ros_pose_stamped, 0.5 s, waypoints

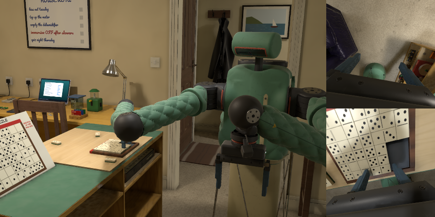R 148 -665 43, 0 0 -100, -100 -3 0, 65. L 873 54 242, 0 0 -100, 0 -100 0, 110. Base. Camera 1747 163 652, -91 -35 -22, -36 93 1
right_pose: {position: {x: 0.1479, y: -0.6653, z: 0.0432}, orientation: {x: 0.719, y: -0.695, z: -0.003, w: 0.000}}
right_gripper: {position: 0.0652}
left_pose: {position: {x: 0.8731, y: 0.0540, z: 0.2421}, orientation: {x: -1.000, y: 0.000, z: 0.001, w: 0.001}}
left_gripper: {position: 0.1100}
base: {forward: 0.0000, left: 0.0000, turn_left: 0.000}

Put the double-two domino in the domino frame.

right_pose: {position: {x: 0.1513, y: -0.6652, z: 0.0554}, orientation: {x: 0.718, y: -0.696, z: -0.003, w: 0.001}}
right_gripper: {position: 0.0388}
left_pose: {position: {x: 0.8733, y: 0.0536, z: 0.2419}, orientation: {x: -1.000, y: 0.000, z: 0.001, w: 0.001}}
